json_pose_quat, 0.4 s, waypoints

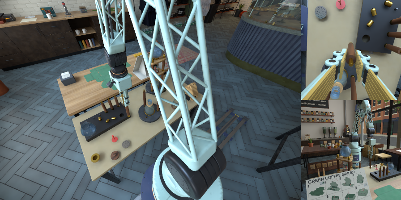R 559 -8 980, 1 2 -100, 100 0 1, 23. Base. Camera 42 163 1581, 53 -40 -75, -60 -80 0
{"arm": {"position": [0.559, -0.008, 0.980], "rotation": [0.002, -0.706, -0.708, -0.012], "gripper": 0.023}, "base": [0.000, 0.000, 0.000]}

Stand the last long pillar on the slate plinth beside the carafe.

{"arm": {"position": [0.507, -0.095, 0.972], "rotation": [0.000, -0.707, -0.707, -0.001], "gripper": 0.000}}
